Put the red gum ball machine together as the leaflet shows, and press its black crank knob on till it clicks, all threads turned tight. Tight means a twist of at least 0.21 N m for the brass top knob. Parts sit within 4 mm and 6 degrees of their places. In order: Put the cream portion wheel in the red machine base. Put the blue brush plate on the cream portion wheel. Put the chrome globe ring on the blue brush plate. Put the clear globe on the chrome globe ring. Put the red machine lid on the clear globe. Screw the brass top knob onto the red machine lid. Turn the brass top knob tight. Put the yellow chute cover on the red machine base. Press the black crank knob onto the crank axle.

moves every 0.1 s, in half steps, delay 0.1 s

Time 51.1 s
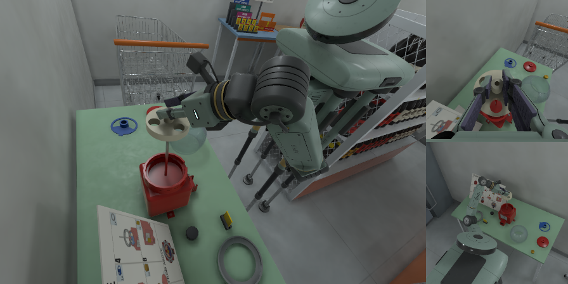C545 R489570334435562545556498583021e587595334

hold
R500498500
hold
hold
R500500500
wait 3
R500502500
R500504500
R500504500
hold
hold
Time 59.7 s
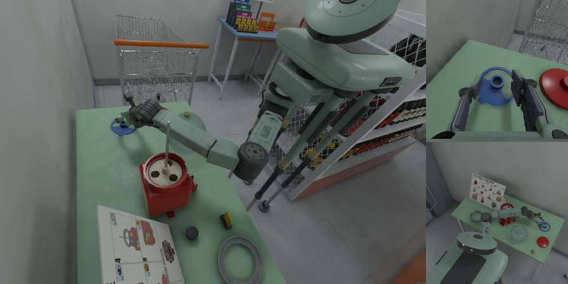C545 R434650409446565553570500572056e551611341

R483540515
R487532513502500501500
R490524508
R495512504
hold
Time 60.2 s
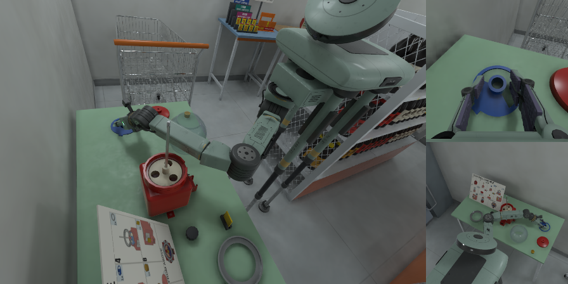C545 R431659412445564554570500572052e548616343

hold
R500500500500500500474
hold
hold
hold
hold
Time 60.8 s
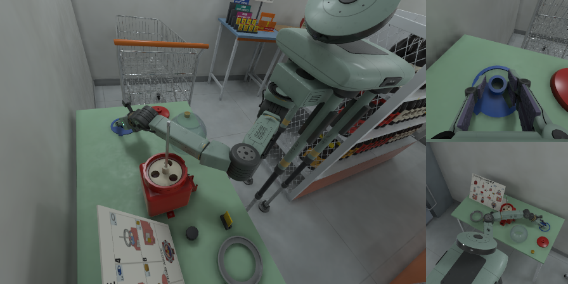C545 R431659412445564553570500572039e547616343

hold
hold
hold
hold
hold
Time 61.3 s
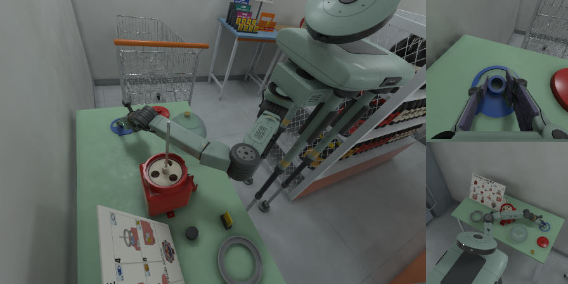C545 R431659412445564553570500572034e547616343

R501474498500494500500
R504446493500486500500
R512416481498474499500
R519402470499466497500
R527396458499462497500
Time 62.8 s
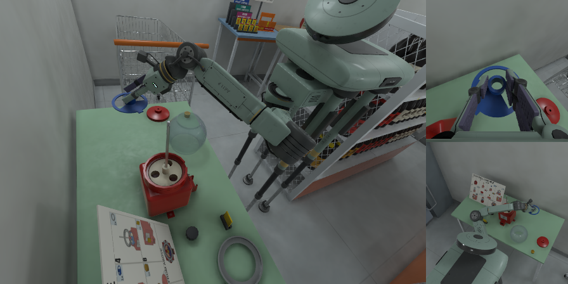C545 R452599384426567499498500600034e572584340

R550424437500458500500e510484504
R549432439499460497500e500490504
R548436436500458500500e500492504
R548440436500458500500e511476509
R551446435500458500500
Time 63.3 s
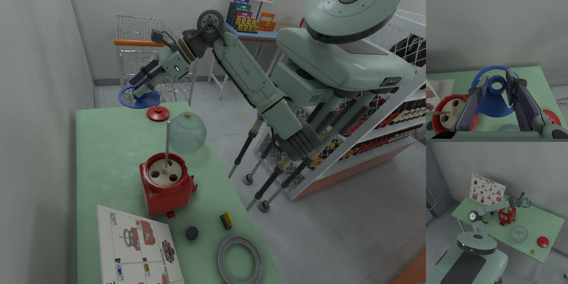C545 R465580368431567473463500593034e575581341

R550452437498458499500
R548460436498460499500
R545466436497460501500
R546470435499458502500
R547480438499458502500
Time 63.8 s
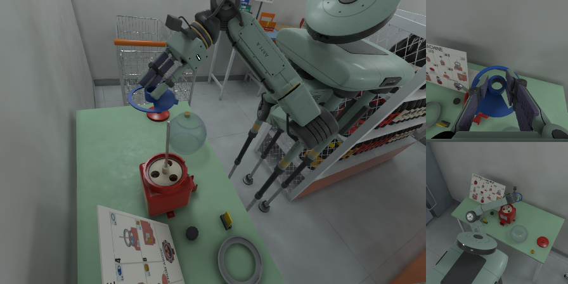C545 R478568351445566449432500573034e581571345

R544488438497460501500
R539496447497464501500
R530502457499468502500
R519508474500476500500
R510510485498482499500
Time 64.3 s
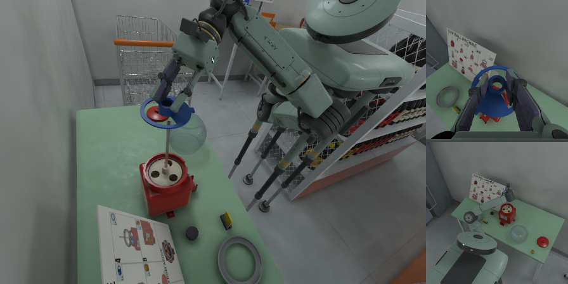C545 R488565337464565433412500547034e586565348

hold
hold
hold
hold
hold
R500526500
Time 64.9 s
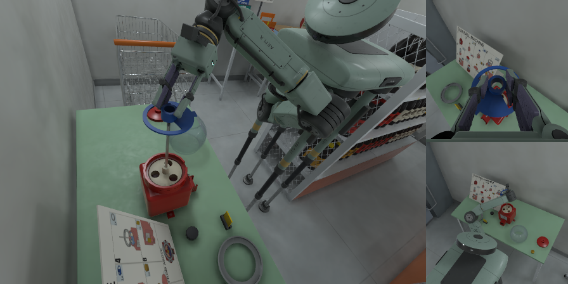C545 R490567335470565430408500540034e585564349

R500552500
R500576500499500502500e509536475
R500588500
R500596500
R500596500499500502500
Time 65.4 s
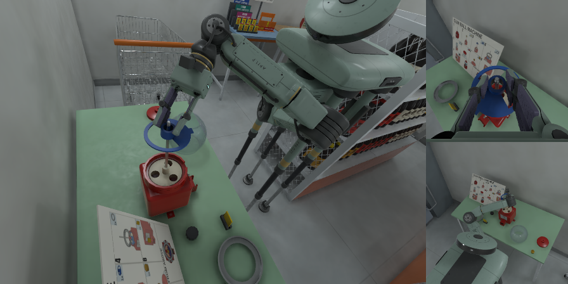C545 R490583335469564429408500540034e587570344

R501596503
R501594503
R500586500
R500576500
R500556500
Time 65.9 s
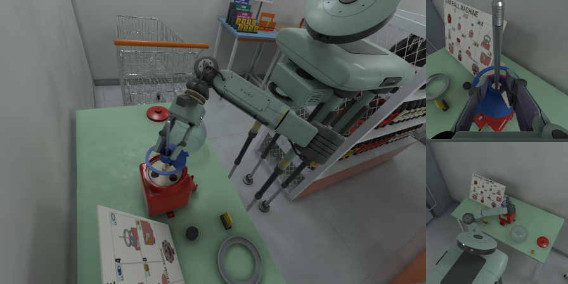C545 R490607335469563429408499540034e589580339

R501540503
R500520500
R500506500
hold
hold
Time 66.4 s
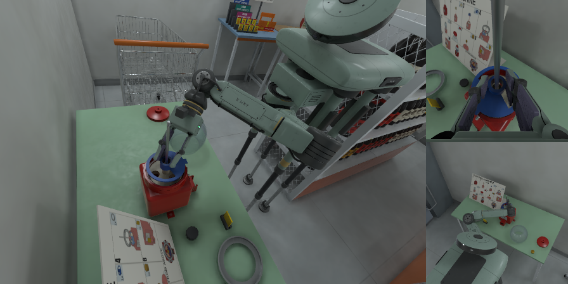C545 R490614336469563429408499540034e589583338

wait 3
R500500500499498502500
R502502501496498502500
R502506501
R500508500
R501512498
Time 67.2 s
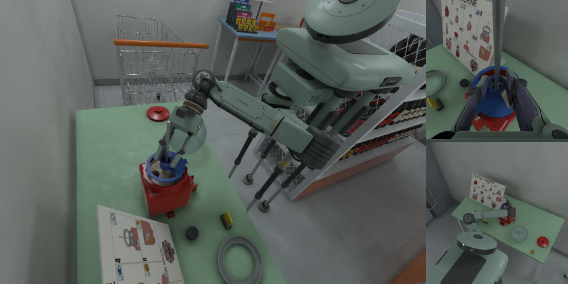C545 R490614336469561427408499539034e589583338

R500512500
R500512500
R500510500
R500512500
R500512500
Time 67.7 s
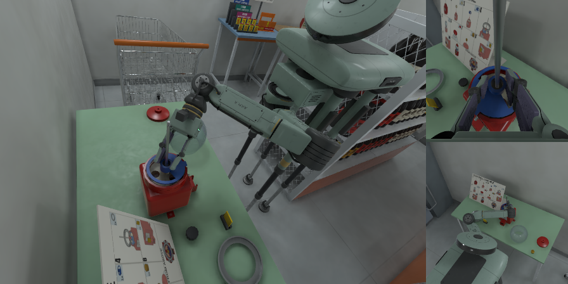C545 R490617336469561428408499539034e589584337

R500512500
R500510500
R500510500
R500510500
R500510500
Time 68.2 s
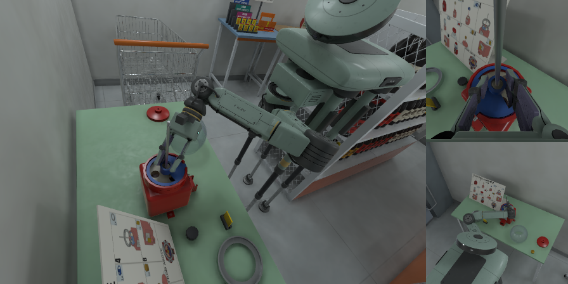C545 R490620336469562428408499539034e588585337

hold
hold
hold
R500500500499500502517
hold
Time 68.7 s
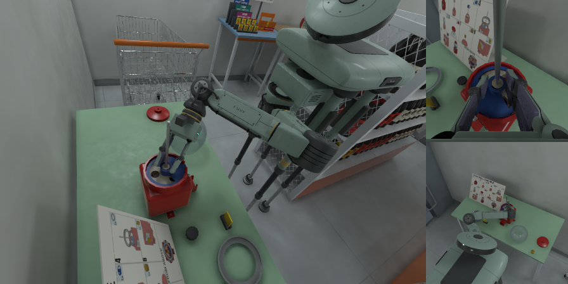C545 R490621336469562428408499539034e588586337

hold
hold
hold
hold
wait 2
R506480516
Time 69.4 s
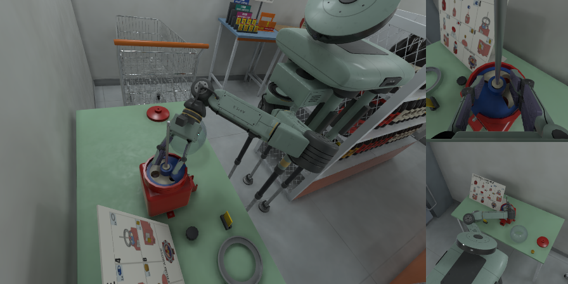C545 R490621336469561427408499539051e588586337

R514456533
R521440545500498500500
R528440546500496500500
R539454532500492500500
R553474510498490499500
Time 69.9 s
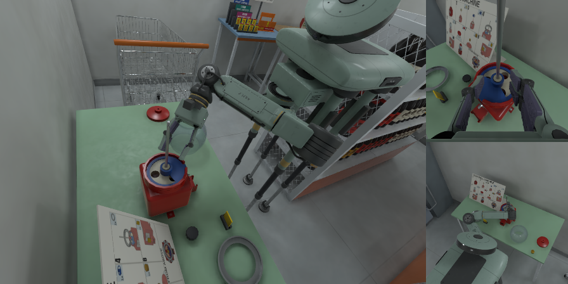C545 R494610344469561427408499538051e588580339

R568498482498488499500
R578518455498488499500
R580534435500486500500
R573542423500482500500
R563546417499480497500
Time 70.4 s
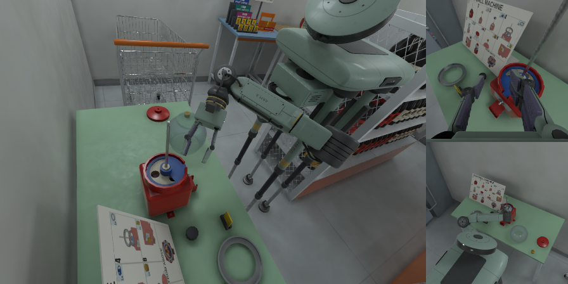C545 R511611338476560424404499529051e603582339

R554548411499480497500
R551550409501478498500
R548554407500476500500
R544556409500476500500
R541560410500476500500
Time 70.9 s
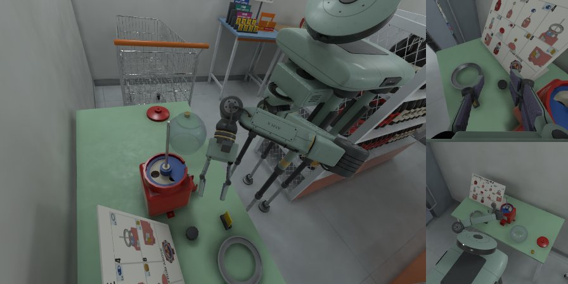C545 R525623315492561421401500510051e618590339

R539566413503476499500
R535568420503478499500
R530566431500480500500
R521562445500486500500
R514552459500490500500
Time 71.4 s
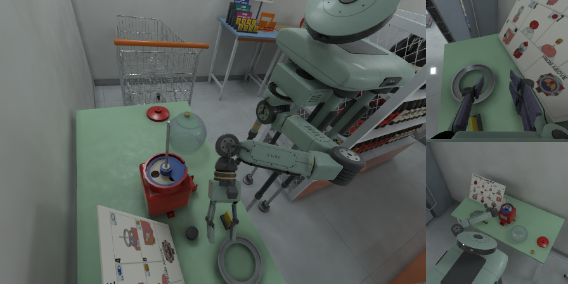C545 R535640294508562422401501490051e621599338

R507538474500494500500
R502518489
R499506497
hold
hold
hold
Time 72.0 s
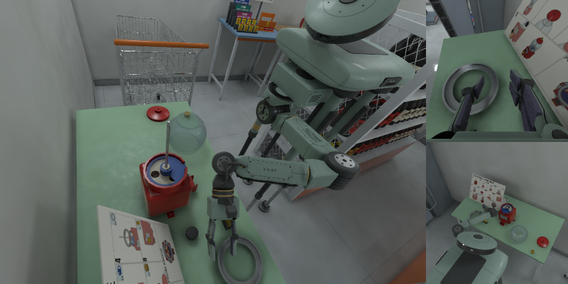C545 R537649288512562422401501485051e620603337

R500516493500500500469
R501532484
R502544478499500502500
R501544477499502502500
R502536482
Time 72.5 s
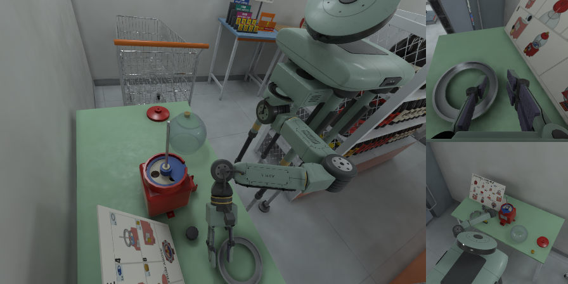C545 R538655284512562422401500485036e620606337

R500526488
R502512494
hold
hold
hold
R500500500500500500480
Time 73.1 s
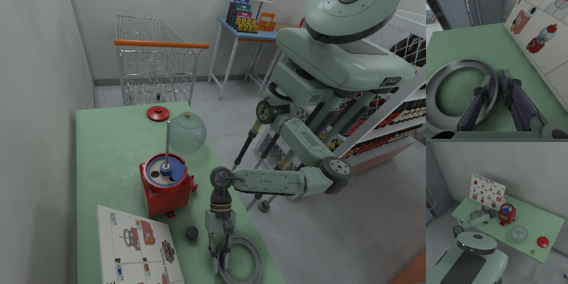C545 R538660282511562422401500486020e620609336

hold
hold
hold
hold
hold
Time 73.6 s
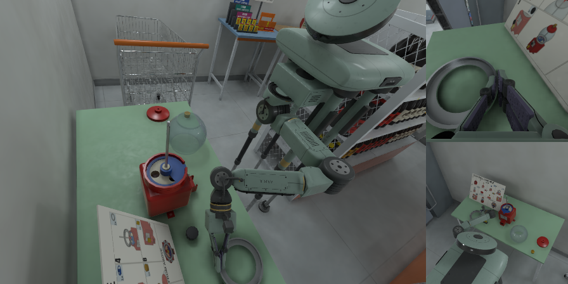C545 R538660282511562422401500486004e621609336

hold
hold
hold
hold
R497472501500504500500
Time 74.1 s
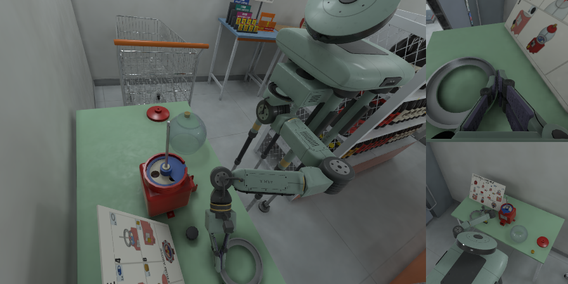C545 R538660282511562422401500486003e621609336

R495442504500508500500
R489412514500514500500
R479398525500518500500
R473394535500522500500
R470394540498522499500
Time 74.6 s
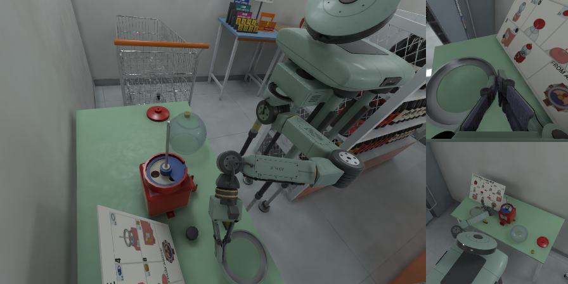C545 R535641285502562421400499497003e623602338

R465400544498522499500
R463400547500522500500
R462402549500522500500
R463404550500522500500
R460406551500522500500
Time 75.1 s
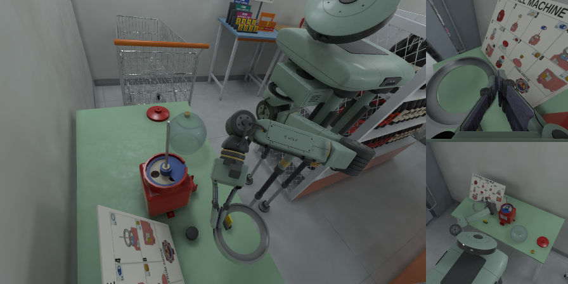C545 R526615298486561422401499517003e624590342

R458406554498522499500
R454408556498522499500
R453412558500522500500
R451414561500524500500e459488493
R450416563500526500500e453494489
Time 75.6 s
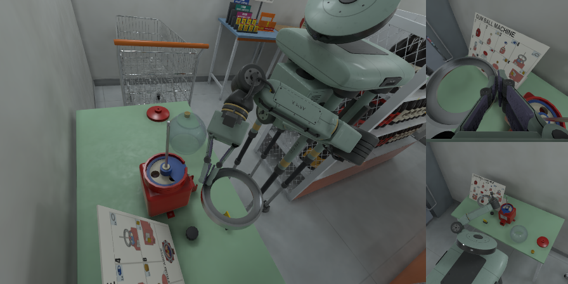C545 R514591312471561426407500536003e618580343

R445426564500526500500
R441426567499526502500
R436432573499528502500e431490494
R433438576500528500500e423496491
R427450577500530500500
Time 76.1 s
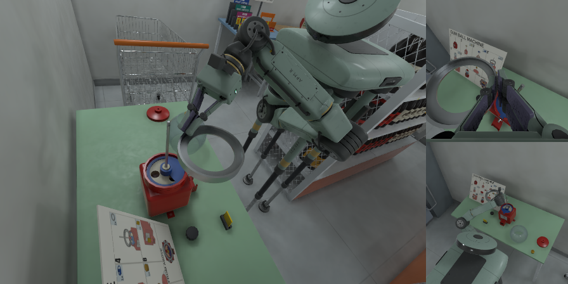C545 R499572330454561436418499557003e605576342

R425458576498530499500
R430474572500530500500
R437492562500526500500
R457514541499520502500
R479534522499514502500
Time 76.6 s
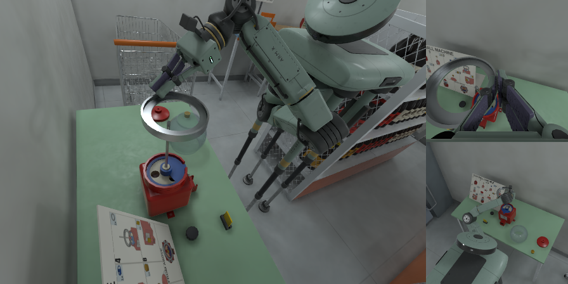C545 R481565347441562449434500575003e588573343

R494564506
R498592499
R498610499
R500614500e513560475
R502614501501502498500
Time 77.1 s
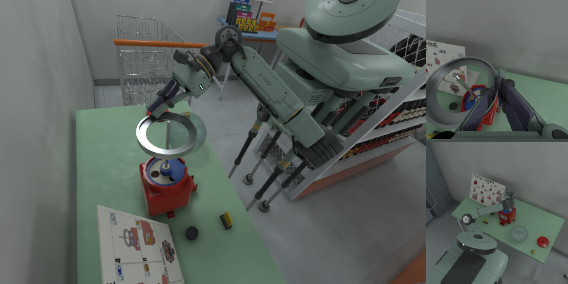C545 R480586349438561451438499578003e590582338

R500614500
R500604500
R502590501
R502566501
R500546500
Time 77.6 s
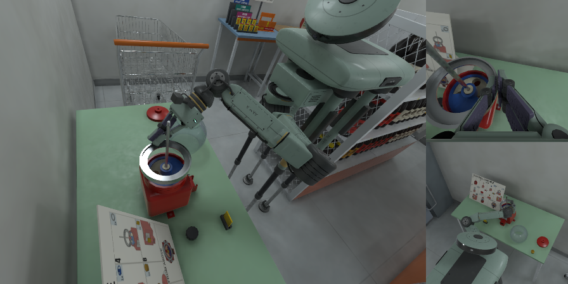C545 R480612349438561452438499579003e593596334

R500524500
R500508500
hold
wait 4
R500502500
R500506500497500501500
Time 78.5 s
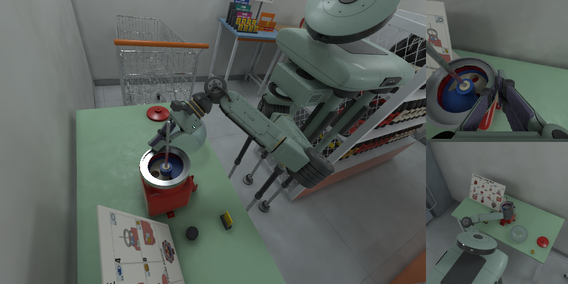C545 R480617349438562452438499579003e593599333

R502508501
R503508499
R501508498
R500508500
R500508500
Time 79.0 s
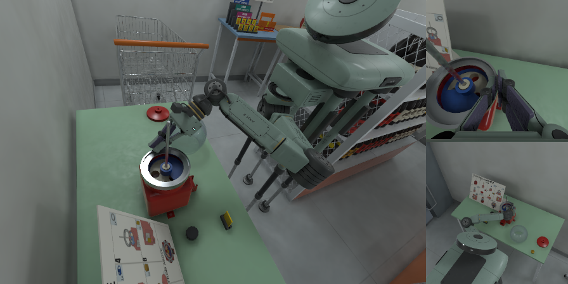C545 R480619349437561451438500579003e594600333

R500508500
R500508500
hold
hold
hold
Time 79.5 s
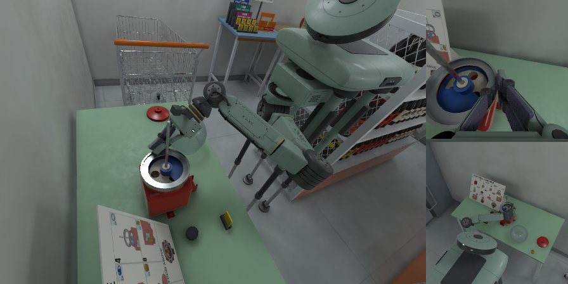C545 R480621349438561451438500579003e594601333

R500498500500500500513
hold
hold
hold
hold
